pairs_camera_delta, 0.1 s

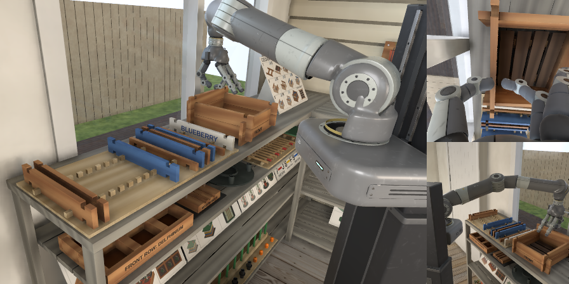R -3 -233 1299, -7 92 38, 84 26 -47, 13, tips 0 -19 158, 30 122 160, 0 17 161, -30 124 158. Base. Camera 448, 6 -92 -39

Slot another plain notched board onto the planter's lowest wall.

position x=+20 y=+8 z=-30 rotation rx=+0.1 ry=-1.4 rz=-0.6 grip=+1 thumb thumb_x=+0 thumb_y=+0 thumb_z=+0 index index_x=+0 index_y=+4 index_z=-4 middle middle_x=+0 middle_y=+0 middle_z=+0 ring ring_x=+0 ring_y=+0 ring_z=-1 | base forward=+0 left=+0 turn_left=+0.0
